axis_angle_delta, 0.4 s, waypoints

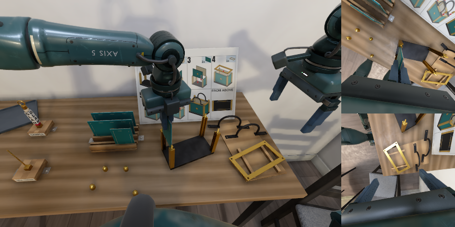R 367 -359 243, 0 0 -100, 100 1 0, 110. L 422 -50 185, 0 0 -100, 24 -97 0, 3. Base. Head -9 43. Camera 111 -13 523, 72 -11 -69, -15 -99 0

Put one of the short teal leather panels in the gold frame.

left position: 0.0 0.0 -4.0; gripper: 0.0
base: 0.0 0.0 0.0
head: -0.1 0.0
